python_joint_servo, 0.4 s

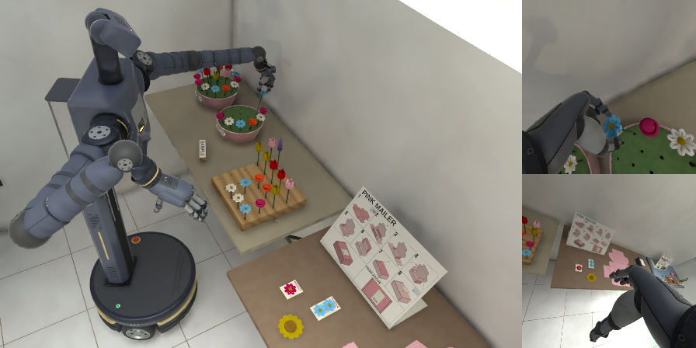R joints 93 107 -51 120 -79 91 -163, 329 -460 496, 0 0 -100, 100 0 0, 96, tips 15 -12 123, 21 106 124, 4 106 125, -13 107 122, -28 104 102. L joints 51 56 -36 51 51 -74 26, 570 611 169, -23 -15 -96, -74 -62 27, 27, tips 15 -17 124, 16 -73 125, 7 -45 63, -10 -43 56, -22 -42 50. Torso joints 819. Base. Camera 486 -1147 1321, 4 71 -70, 100 0 7
right.servo_j([1.620, 1.867, -0.882, 2.098, -1.372, 1.585, -2.851])
right.gripper.move(0.096)
right.move_thumb(0.015, -0.012, 0.123)
right.move_index(0.021, 0.106, 0.124)
right.move_middle(0.004, 0.106, 0.125)
right.move_ring(-0.013, 0.107, 0.122)
right.move_little(-0.028, 0.104, 0.102)
left.servo_j([0.899, 0.972, -0.636, 0.897, 0.882, -1.284, 0.452])
left.gripper.move(0.027)
left.move_thumb(0.015, -0.017, 0.124)
left.move_index(0.016, -0.073, 0.125)
left.move_middle(0.007, -0.045, 0.063)
left.move_ring(-0.010, -0.043, 0.056)
left.move_little(-0.022, -0.042, 0.050)
torso.move(0.819)
base.move(0.000, 0.000, 0.000)

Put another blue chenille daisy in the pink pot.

left.servo_j([0.876, 0.968, -0.634, 0.897, 0.882, -1.263, 0.459])
left.gripper.move(0.012)
left.move_thumb(0.016, -0.030, 0.122)
left.move_index(0.017, -0.060, 0.123)
left.move_middle(0.007, -0.044, 0.063)
left.move_little(-0.021, -0.042, 0.050)
